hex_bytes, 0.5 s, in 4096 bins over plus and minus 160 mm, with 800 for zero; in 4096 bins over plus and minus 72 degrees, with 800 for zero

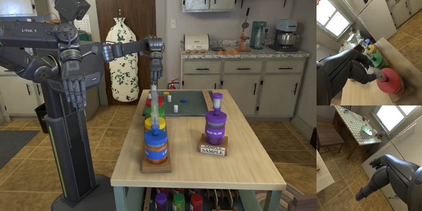R -248 262 687, 0 100 0, 32 0 -95, 81, tips 13 -10 103, 18 89 104, 3 90 105, -11 90 102, -24 88 86. L -31 353 1119, -2 100 -5, -3 5 100, 15, tips 13 -23 105, 21 -50 105, 6 -51 105, -8 -36 47, -18 -35 43. Base. Camera 1447, -1 39 92, 100 2 0

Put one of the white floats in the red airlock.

8008008008008008000008008008008008008008008008008008008008008008008007F87FC7FF803813C077CF8CF82B81F76B8318077B9814800800800800800800800800800
